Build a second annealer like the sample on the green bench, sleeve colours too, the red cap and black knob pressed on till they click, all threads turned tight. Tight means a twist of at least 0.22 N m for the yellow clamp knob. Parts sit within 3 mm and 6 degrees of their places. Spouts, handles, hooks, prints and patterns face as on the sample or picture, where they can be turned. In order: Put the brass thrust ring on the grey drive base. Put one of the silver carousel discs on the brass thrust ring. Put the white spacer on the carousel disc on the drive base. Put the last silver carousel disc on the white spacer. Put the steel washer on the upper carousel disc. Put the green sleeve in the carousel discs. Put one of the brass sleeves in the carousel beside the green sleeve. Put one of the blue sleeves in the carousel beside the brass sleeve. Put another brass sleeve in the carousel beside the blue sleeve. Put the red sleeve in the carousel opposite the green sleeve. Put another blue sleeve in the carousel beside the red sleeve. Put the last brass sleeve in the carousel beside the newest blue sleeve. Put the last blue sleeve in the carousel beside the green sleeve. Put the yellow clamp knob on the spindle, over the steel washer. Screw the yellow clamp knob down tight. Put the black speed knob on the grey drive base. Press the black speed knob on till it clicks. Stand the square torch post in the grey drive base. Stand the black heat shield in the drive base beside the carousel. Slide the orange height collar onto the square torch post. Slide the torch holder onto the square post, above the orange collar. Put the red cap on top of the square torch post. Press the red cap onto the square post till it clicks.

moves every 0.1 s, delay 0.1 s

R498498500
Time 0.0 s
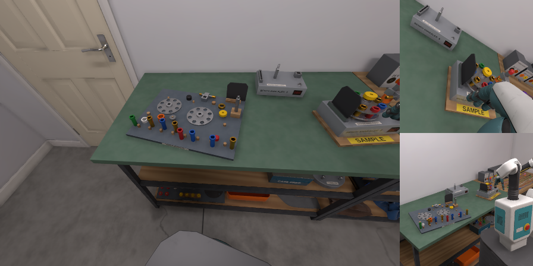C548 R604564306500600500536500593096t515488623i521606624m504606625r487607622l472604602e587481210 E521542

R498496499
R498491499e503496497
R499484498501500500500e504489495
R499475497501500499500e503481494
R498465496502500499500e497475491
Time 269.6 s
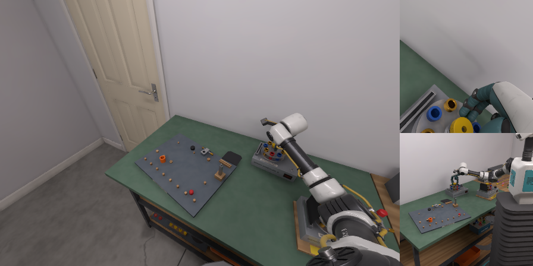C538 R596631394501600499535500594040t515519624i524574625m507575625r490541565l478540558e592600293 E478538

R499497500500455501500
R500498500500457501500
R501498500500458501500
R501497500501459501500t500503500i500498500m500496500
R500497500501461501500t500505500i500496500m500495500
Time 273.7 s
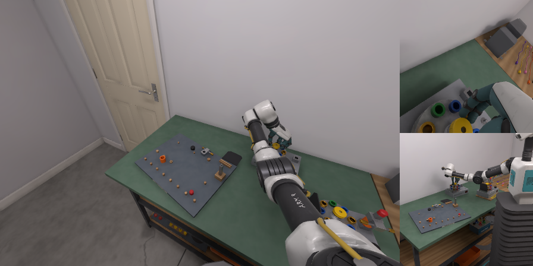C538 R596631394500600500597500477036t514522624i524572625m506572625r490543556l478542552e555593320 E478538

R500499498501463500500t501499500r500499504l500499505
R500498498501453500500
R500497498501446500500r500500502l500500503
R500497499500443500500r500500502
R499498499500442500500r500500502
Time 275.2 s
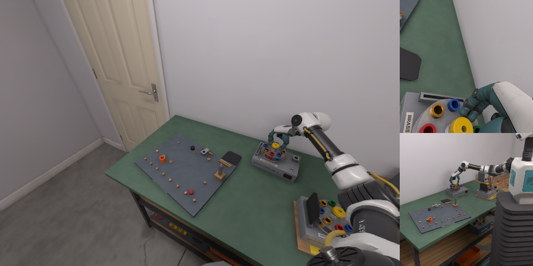C538 R596631394500600499455501589040t515519624i524574625m506574625r490540566l479539559e599587294 E478538

R498498499501470500500i500496500m500495500
R499498498500473499500t500504500i500496500m500495500
R499498498500475499500m500495500
R498498497500484500500t500499500i500501500m500499500
R497498497500492500500t501513497i499494499m500494498r500500499l500500499
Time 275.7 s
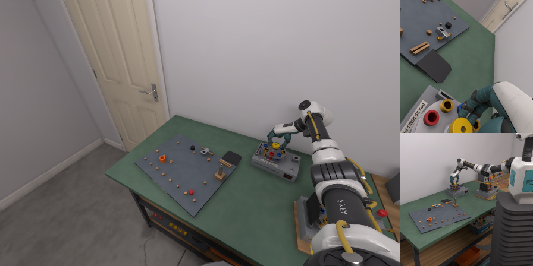C538 R596631394500600500418500558029t515524624i524569625m506568626r490540566l479539559e587584309 E478538

R499498496t502527491i498488497m500489495r500500497l500500497
R500497497500502499500t503535486i498485495m499485493
R500497497500508499500t503533487r500500497l501500497
R499497498500517499500t502526492i499488497m500487495r500500497l501501497
R499497498500526500500t503527491
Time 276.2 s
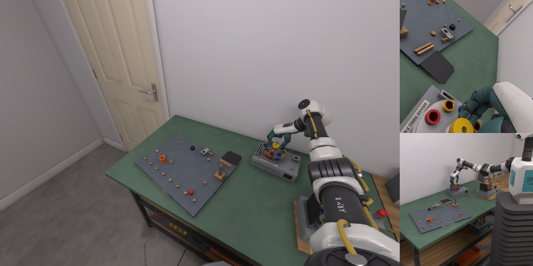C538 R596631394500600499418500557026t515527624i524567625m505567625r490540562l479539556e585583311 E478538

R499497498500533500500t504530489i498486496m500485494r500500497l500500498
R499498498501536500500t506534487i497485496m499483493l500500498
R499498498501538500500r500501497l500500498
R499497498500540500500l500501498
R499498498500541501500t508533487i497485495
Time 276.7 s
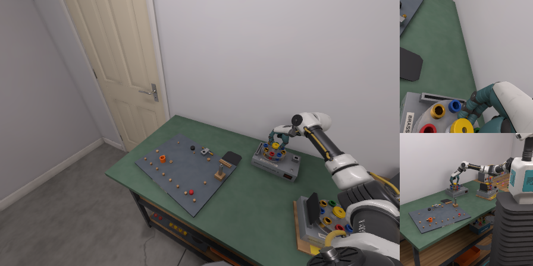C538 R596631394500600500459500591026t512527624i524567625m507568625r490541558l479540553e599587294 E478538

R499498499500543500500m499481492r499501499l500501499
R499498498500546500500
R499498498500549500500
R500498498500555500500t510533487m498481492r500501499l500501499
R500497498499554500500
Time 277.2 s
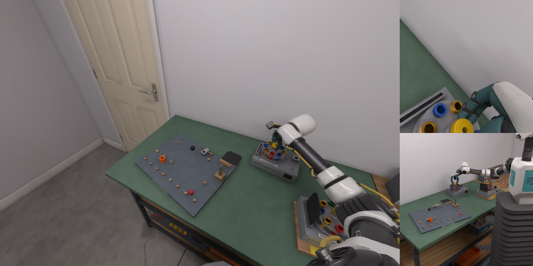C538 R596631394500600500528500596026t511527624i524566625m507568625r490542557l478541551e598594289 E478538

R499497498499539500500
Rt511533487r500501500
R500497497500505499500
Rt514534487
hold
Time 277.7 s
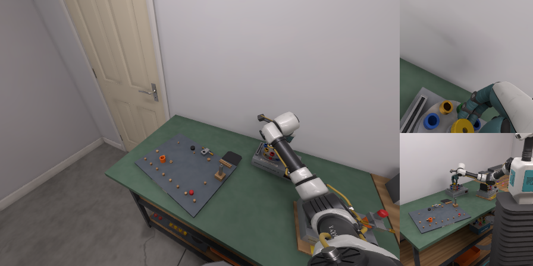C538 R596631394500600501566500576025t510527624i524566625m506568625r490543556l478542551e584604296 E478538

hold
R500497498499505500500t514533486i497484495
R500497498499512500500
R500497498500521500500
R500498498500529500500
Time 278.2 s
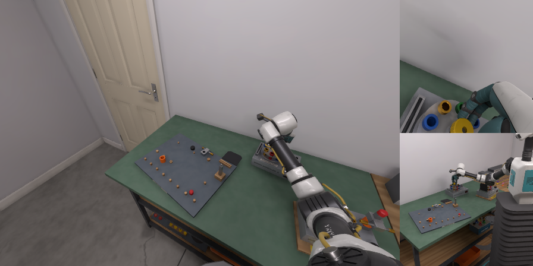C538 R596631394500600500572500570025t513527624i524567625m506568625r490543556l478542551e582605297 E478538

R499497498500525500500
R499497498499515500500
Rt514533486i497483494
R500497497500502500500
hold
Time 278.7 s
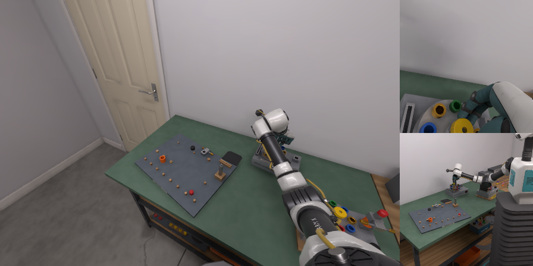C538 R596631394500600500587500549025t512527624i525567625m506568625r490543556l478542551e573606303 E478538

Rt515534486
R499497498500503500500
R499497498500509500500
R500497498500515500500
R500497498500517500500t516534486
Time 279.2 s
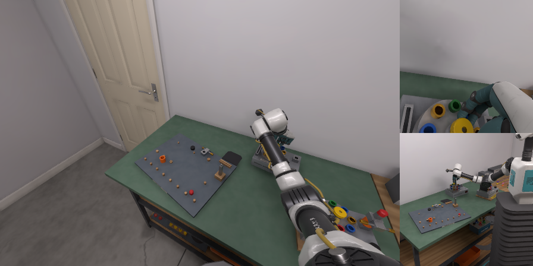C538 R596631394500600500590500544025t513527624i525567625m506568625r490543556l478542551e572606304 E478538

R500498498499514500500
hold
R500497497500504500500
hold
hold
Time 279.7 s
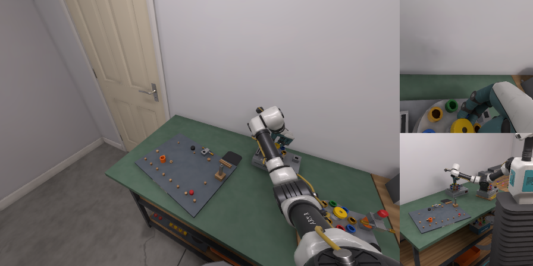C538 R596631394500600500595500531025t516527624i525566625m506568625r490543556l478542551e567605307 E478538

Rt512532486m499482492
Rt506516496i498492498m499491497
R500498498500500500500t500499500i500501500m500500501
Rt500498500i500502500m500502500
R499497498t501496500i500504500m500504500
R499492498500501500500t501492500i500509500m500509499r500499502l500499502
R499483499t500496500i499504500m500503500r500497503l500498504
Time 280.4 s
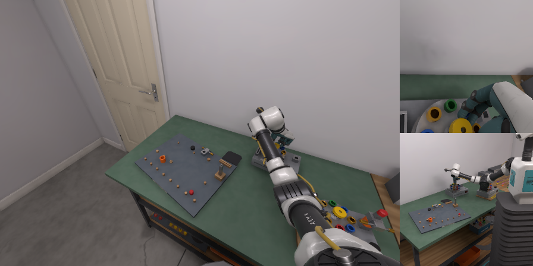C538 R596631394500600500595500531030t515524624i525569625m506569626r490543556l478542551e567605308 E478538

R498468500500499500500i499501500r500497504l500499503
R496459500500496500500t499501500r500499506l501499505
R493465501500489500500t499501500r500500505
R490481501500483500500r500499503l500500503
R488497502500479500500t500501500r500500502l500500502
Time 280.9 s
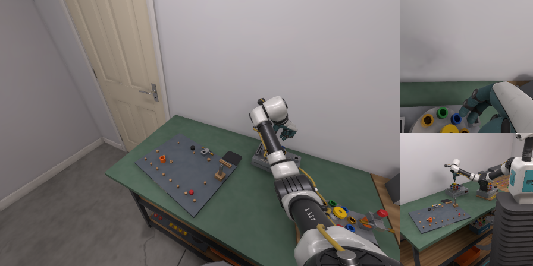C538 R595620394500600500594500533039t515520624i524573625m506573626r490540562l478540556e568601310 E478538

R487505503500479500500r500500502
R487509503500478500500l501499502
R487510503500478500500
R487510503501478500500
R486510503501479500500
